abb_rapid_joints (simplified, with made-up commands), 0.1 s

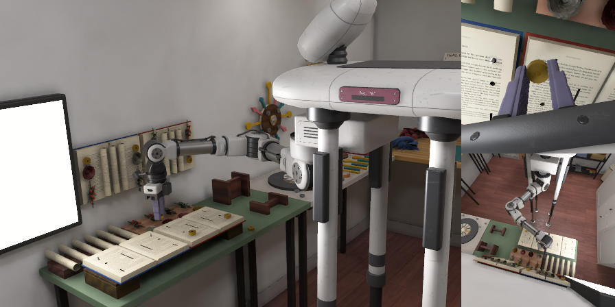R joints 32 90 -86 96 89 -94 -141, 759 144 123, 2 0 -100, 42 -91 1, 23. Torso joints 556. Base. Camera -456 1153 723, 64 -73 -25, -76 -65 -5
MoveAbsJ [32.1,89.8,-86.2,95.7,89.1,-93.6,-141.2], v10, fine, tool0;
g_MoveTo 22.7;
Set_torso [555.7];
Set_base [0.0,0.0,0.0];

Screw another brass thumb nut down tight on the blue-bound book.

MoveAbsJ [26.0,89.6,-85.3,94.3,89.8,-94.7,-154.5], v400, fine, tool0;
g_MoveTo 0.0;
Set_torso [557.0];
Set_base [-0.2,-0.1,0.0];
